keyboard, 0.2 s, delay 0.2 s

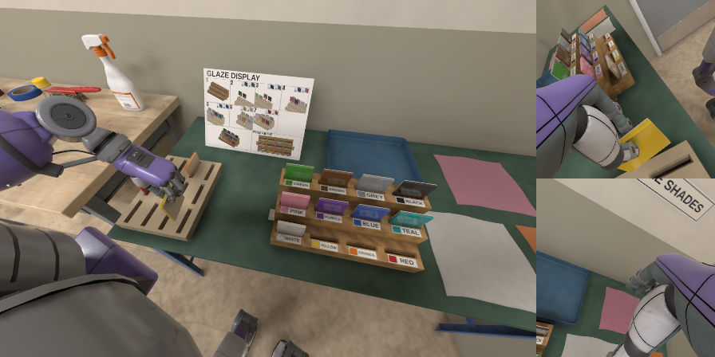R 456 3 171, 0 100 0, 47 0 88, 96, tips 15 -12 123, 21 106 124, 4 106 125, -13 107 122. L -246 380 240, -1 100 0, -99 -1 16, 3, tips 16 -36 124, 21 -54 126, 4 -53 125, -13 -51 122. Base. Head 28 52. Camera 545, 0 79 62, 100 0 0

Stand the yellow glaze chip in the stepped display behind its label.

L> d40 r10 w10 q5 x3
